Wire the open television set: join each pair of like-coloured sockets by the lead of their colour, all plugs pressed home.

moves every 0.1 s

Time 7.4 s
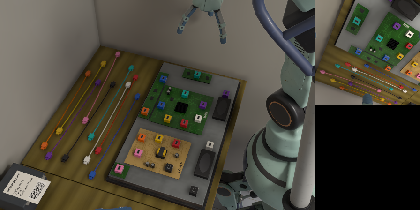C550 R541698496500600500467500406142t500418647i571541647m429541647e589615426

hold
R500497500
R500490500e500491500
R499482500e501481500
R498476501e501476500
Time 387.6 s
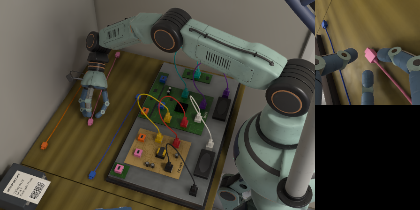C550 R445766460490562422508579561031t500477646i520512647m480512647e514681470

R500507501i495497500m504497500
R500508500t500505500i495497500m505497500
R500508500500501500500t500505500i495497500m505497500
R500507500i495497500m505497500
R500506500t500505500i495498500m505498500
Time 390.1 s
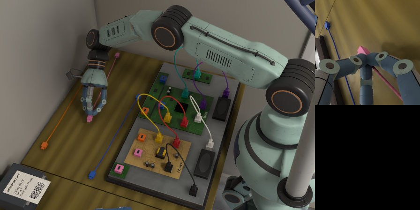C550 R445763460489561422509579561000t500492646i507503646m492502646e515679470

B467500500
B457501500
B457501499
B467501499
B483500500
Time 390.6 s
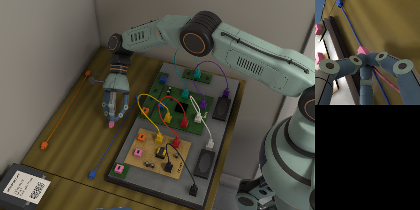C550 R465762453489562422508579561000t500492646i507503646m492502646e534679464

hold
hold
hold
hold
hold
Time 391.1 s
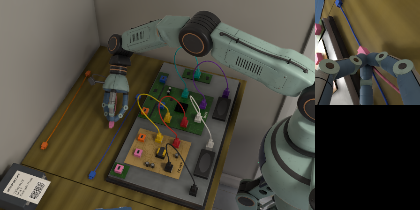C550 R464763453489561422508579561000t500492646i507503646m492502646e535679464

hold
hold
hold
R496493493506497498500
R491487486514493496500
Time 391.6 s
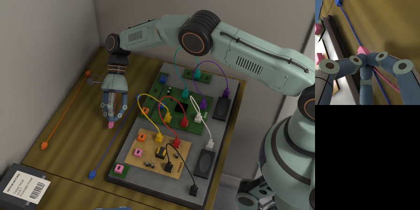C550 R463761452493566426508575566000t500492646i507503646m492503646e534677462

R487487480521491495500
R486491477526490495500
R486492475528489496500
R486492474529489498500
R485493474529489500500
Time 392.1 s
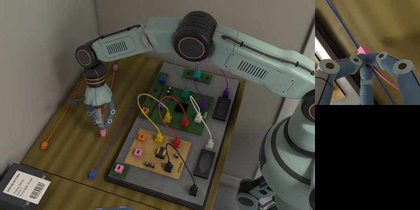C550 R457758441507592462498539592000t500492646i507503646m492503646e528664442

R485494473528489501500
R486494472528488503500
R486494471528487506500
R487493470527486508500
R489494469525485509500
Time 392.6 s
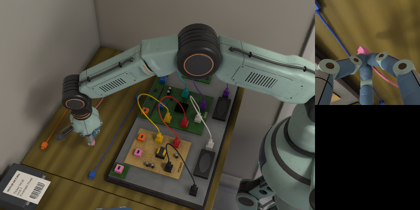C550 R449754425499598518473482595000t500492646i507503646m492503646e527655418

R492493468523482511500
R497492466521480511500
R507490467518478510500
R516489470516476509500
R525489476513475508500
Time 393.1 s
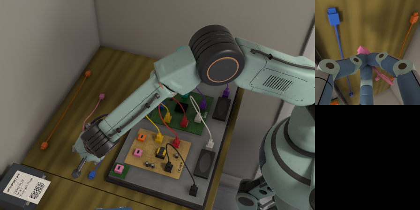C550 R451749409467584544448445565000t500492646i507503646m492503646e535642401

R532490483509475506500
R537491488505475504500
R538492492502476502500
R538494493499478500500
R535498494497480498500
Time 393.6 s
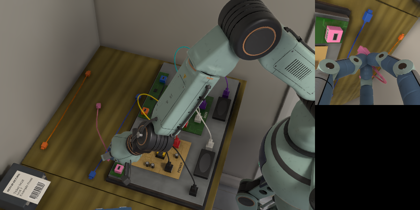C550 R469744403445579528429438534000t500492646i507503646m492503646e549624401

R526507496497485496500
R516515498497491495500
R507512499498496497500
hold
hold
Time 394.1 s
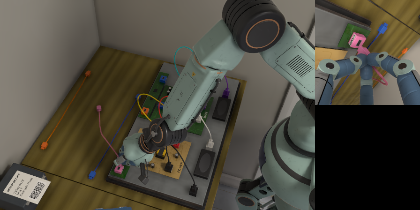C550 R475748401446582519423443527000t500492646i507503646m492503646e551621404

hold
hold
hold
R498500500
hold
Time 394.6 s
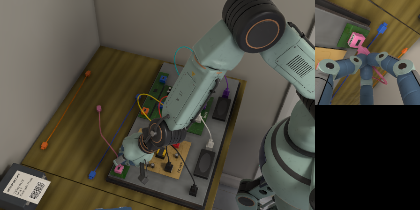C550 R475748401446582519423443527000t500492646i507503646m492503646e551621404

hold
R500500501500499500500
hold
hold
R500503500500499502500
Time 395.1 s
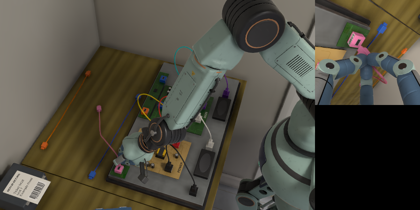C550 R475748402445582518423442527000t500492646i507503646m492503646e551621404

R499506499500498504500
R499507499
R500506500500499501500
R500504500
R500503500
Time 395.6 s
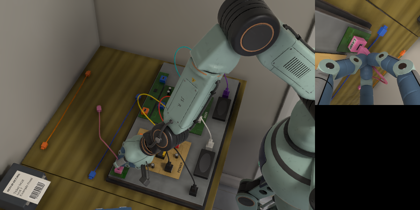C550 R474751401442580517424440525000t500492646i507503646m492503646e549623404

R500504500
R501505500
R502506499
R503508499
R503511500
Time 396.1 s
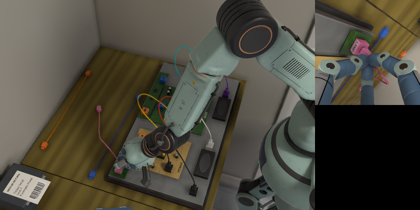C550 R475753401441579517425439525001t500494645i508505647m492505647e548624403

R502512500
hold
R499500500500500500500
Rt500502499
hold
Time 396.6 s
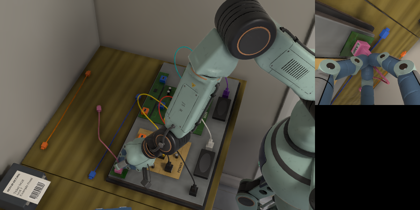C550 R475753401441579517425439525000t500494645i507505647m492504647e548625403

hold
hold
R502508500500500498500
R504514500499501498500
R504515500499501498500
hold
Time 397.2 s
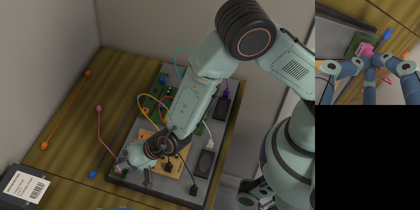C550 R476754401441579517425439526004t500496644i509510648m491510647e547626403

Ri489490494
hold
hold
R498508501
R497504501
R496500501
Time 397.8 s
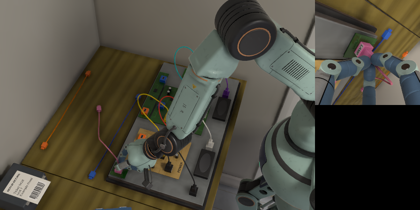C550 R476754401441579517425439526002t500496644i509508648m491508647e547625403

R496498502
R498498501t500499501i493495497m506496498
R499498501t500501499i491495495m508496496
R499498501t500502499i491495495m508496496
Ri491495495
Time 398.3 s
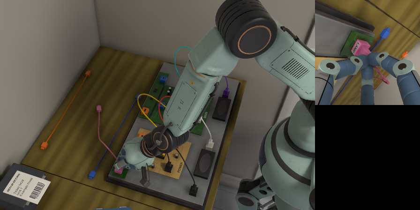C550 R475753401443580517424440526000t500494645i508503647m493504647e548625403

Rt500503499m507496496
Ri491496495
hold
Rt500498500i496499497m502500498
Rt500490501i506505499m494505499
Rt500484501i512508499m488508500
Rt500486501i513509500m487508501
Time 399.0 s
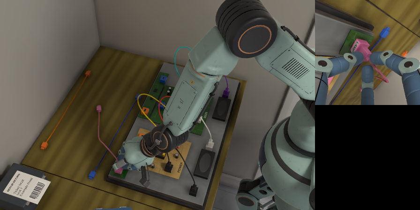C550 R475753401443580517424440526018t500482646i514508646m486508646e548625403

Rm491505501
hold
Ri501501500
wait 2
R502498499
R510485497
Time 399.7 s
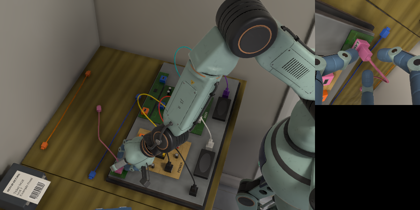C550 R475753401443580517424440526031t500477646i521512646m480512647e548624403

R518472497500499500500
R515468505503497499500
R507472514506495497500
R498481518508494495500
R493488518510492495500
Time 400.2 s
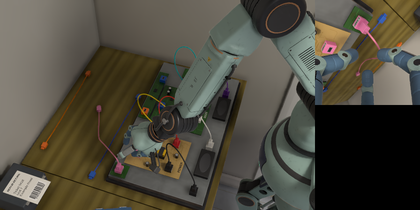C550 R480738406445581520420442516031t500477646i521512646m480512647e560614407

R491492518511491494500
R491493519512491494500
R491493520513490494500
R489493520513489493500
R488494521513489492500
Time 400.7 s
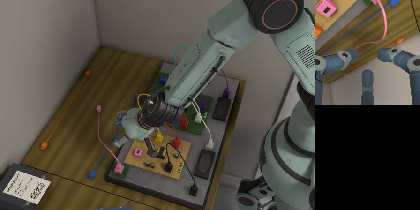C550 R476735415450582528414450492031t500477646i521512646m480512647e559614410

R487494523514489491500
R487494524514488491500
R486494526515487490500
R484494527516486489500
R483494528516486487500
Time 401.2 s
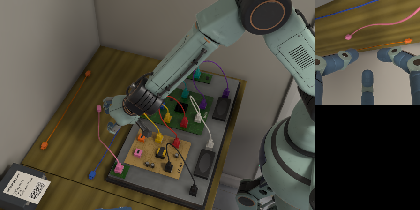C550 R468731430458581540412475459031t500477646i521512646m480512647e555617413

R483495530517485486500
R482497532517484485500
R481499534517484484500
R480502535517484483500
R480508534517483481500
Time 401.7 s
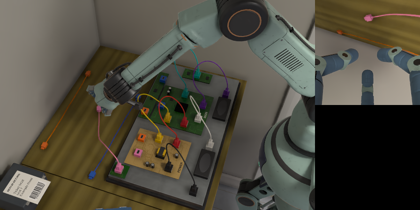C550 R458730448468578554427516433031t500477646i521512646m480512647e546626417

R481515532517483480500
R485525524516484480500
R490534517516484480500
R494539511516485479500
R495540507515485478500
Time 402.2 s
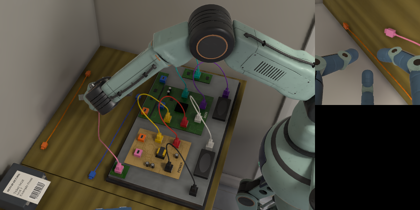C550 R452742461478571567460556428031t500477646i521512646m480512647e532645419

R496540506514486478500
R497539506512487480500
R498536506508491486500
R499531506505495492500
R499519504
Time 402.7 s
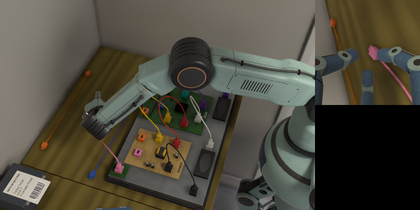C550 R451764465486561578499578438031t500477646i521512646m480512647e524666417

hold
R500500500500500500500
hold
hold
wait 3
R501500500
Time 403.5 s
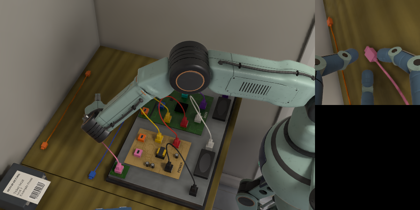C550 R450766465486561578500579438031t500477646i521512646m480512647e523668417

hold
hold
hold
R500503500t500505500i496498500m504497500
R499506500499501500500
R499508500i496498500m504498500
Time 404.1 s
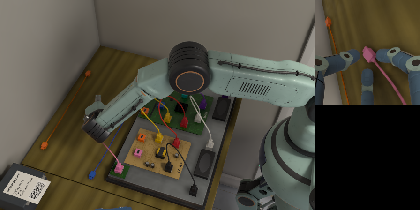C550 R451767465486561578499578438025t500480646i518511646m482510647e523669418

R500508500t500505500i496497500m505498500
R500506500i496498500m505498500
R500506500t500505500i497500501m505497500
R500506501t500505500i496501501m505498500
R500505501t500505500i497502501m505499500
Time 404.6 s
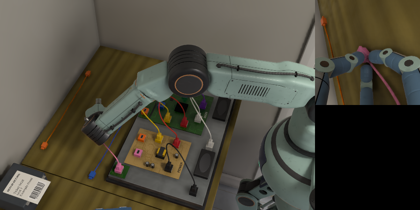C550 R451769465486562578499578438010t500487646i512503645m488505646e522671417

R500505501t500505500i496502501m505499500
Rt500505500m505500500
Rt500499500i497503502m505500501
R500505501t500499499i496502501m505500500
R500504501i496502501m501502500
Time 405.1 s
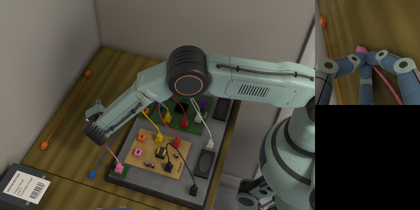C550 R451770465486561578499578438003t500489647i509501646m492502647e522671417

Ri495502501
R500500502i495502501
R500497501i498504501m502502500
R499493501t500506497i493500496m509498496
R499490500t500507497i492498495m511496495
